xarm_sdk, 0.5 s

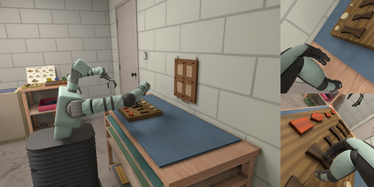R 594 -12 76, 0 1 -100, -9 100 1, 32, tips 12 17 104, 18 62 105, 3 62 105. L 494 458 145, 0 0 -100, -97 25 0, 50, tips 13 -8 104, 17 -71 106, 3 -71 105. Base. Camera 58 -1338 568, 37 89 -27, 92 -40 -3
right.set_servo_cartesian([594.0, -12.1, 75.8, 179.6, 0.2, -174.8])
right.set_gripper_position(340)
right.move_thumb(12.3, 16.8, 104.3)
right.move_index(17.9, 61.5, 105.1)
right.move_middle(3.1, 61.7, 104.6)
left.set_servo_cartesian([493.8, 457.6, 144.6, -179.9, 0.0, -104.6])
left.set_gripper_position(530)
left.move_thumb(12.5, -8.1, 104.4)
left.move_index(17.5, -70.9, 105.6)
left.move_middle(3.4, -71.0, 105.2)
base.move(0.0, 0.0, 0.0)

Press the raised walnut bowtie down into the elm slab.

right.set_servo_cartesian([595.5, -14.1, 54.1, 179.8, 0.1, -174.7])
right.set_gripper_position(363)
right.move_thumb(12.5, 17.1, 104.3)
right.move_index(17.8, 63.4, 105.6)
right.move_middle(4.1, 63.5, 105.6)
left.set_servo_cartesian([493.9, 457.3, 144.3, -180.1, 0.0, -104.6])
left.set_gripper_position(532)
left.move_thumb(12.6, -8.3, 104.4)
left.move_index(18.2, -71.5, 105.6)
left.move_middle(3.4, -71.4, 105.2)
base.move(-0.1, -0.1, 0.0)
